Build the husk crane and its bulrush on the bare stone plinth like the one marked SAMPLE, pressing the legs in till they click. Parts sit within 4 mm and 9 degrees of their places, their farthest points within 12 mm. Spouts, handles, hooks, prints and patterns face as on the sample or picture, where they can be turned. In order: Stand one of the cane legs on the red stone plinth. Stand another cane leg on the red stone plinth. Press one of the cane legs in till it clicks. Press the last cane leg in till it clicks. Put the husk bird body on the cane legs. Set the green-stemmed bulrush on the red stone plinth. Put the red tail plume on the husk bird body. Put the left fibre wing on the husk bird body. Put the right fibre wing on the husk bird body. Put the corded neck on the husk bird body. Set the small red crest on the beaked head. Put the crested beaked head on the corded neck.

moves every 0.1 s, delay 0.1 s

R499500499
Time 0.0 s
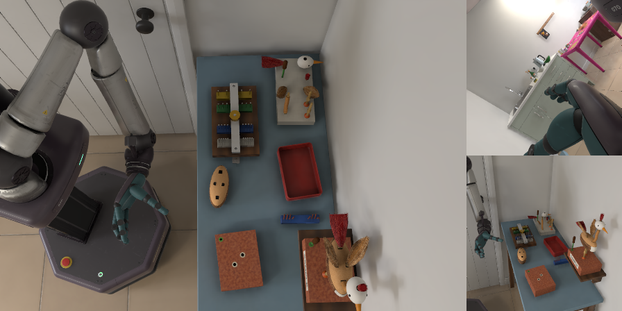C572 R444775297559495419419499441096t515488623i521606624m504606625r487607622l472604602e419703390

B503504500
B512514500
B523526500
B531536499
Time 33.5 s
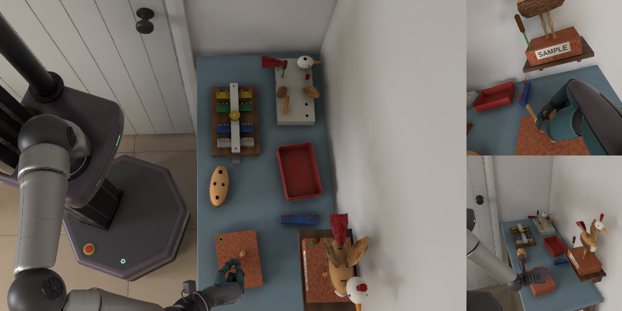C572 R500808277518558579598500479000t514541624i517551625m506544564r490542558l478542552e409713254

R500495500t501488500i499514500m500498508r500498507l500499504
R499495500t501487500i499514500m500499507r500499505l501498506
R499495500i499510500m500500505l501498505
R499496501m500501502r500500502
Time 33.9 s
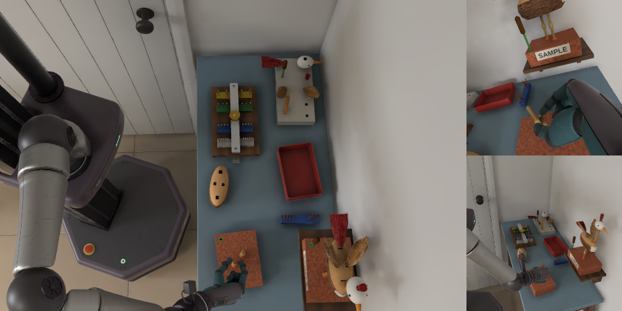C572 R500807277518558579598500479010t515529624i516565625m506543573r490541564l479539558e409712255

R499496500m500501501r500500502l500500502
R498496498
R497497495r500500501
R496498493
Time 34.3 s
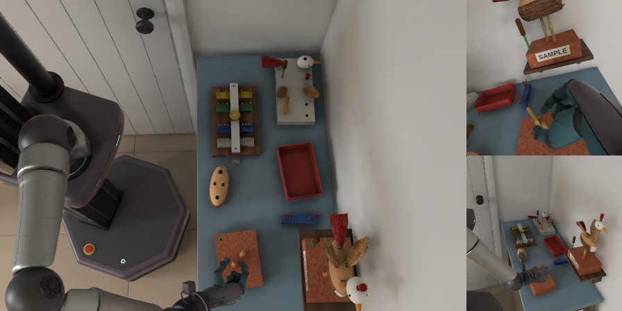C572 R500806276518558579598500479013t515527624i515566625m506544574r490541566l479539560e409711255

R496498492
R497499493
R498499495
hold
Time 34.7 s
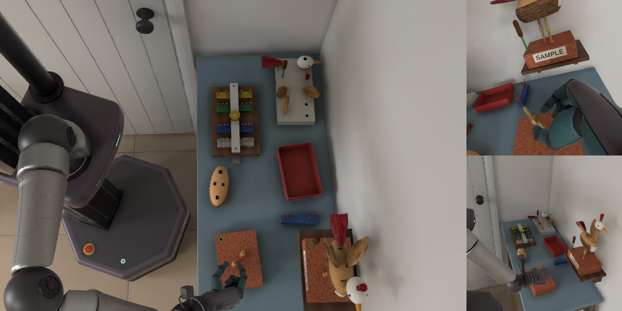C572 R499806273518558579598500479013t515527624i515566625m506544574r490541566l479539560e409711255

R499499500
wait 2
R498484499
R498471497
R498470497
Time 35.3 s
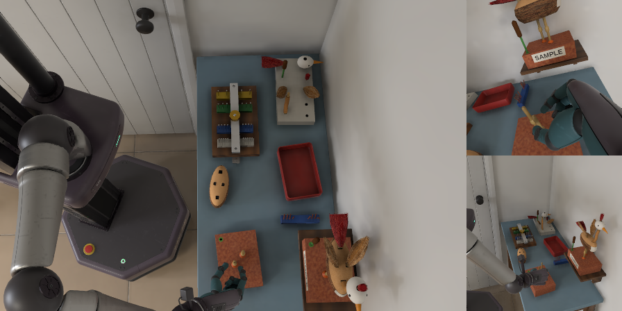C572 R499804273518558580598500479013t515527624i515566625m506544574r490541566l479539560e408708256

R498481498
hold
hold
hold
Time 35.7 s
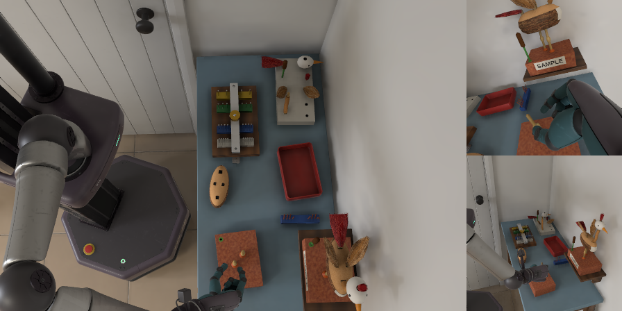C572 R498798272518558579598500479013t515527624i515566625m506544574r490541566l479539560e407705257

hold
Rt504502501i499504501m500500501
Rt527515497i499522500m499502517r500499507l500500501
Rt546533485i503551492m497527544r498507532l499500514
Rt546550468i507563478m496579544r494547553l493521539
